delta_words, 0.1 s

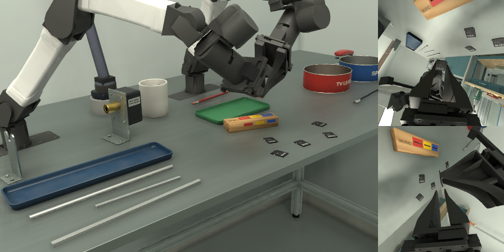R 134 276 915, 69 62 36, 48 -77 41, 16. L 154 288 953, -52 63 -58, 84 25 -48, 23. Camera 1256, -1 36 93, 100 4 0

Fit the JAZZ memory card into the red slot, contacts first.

R right 4 down 6 away 9 L right 0 tipaway 0 close 2
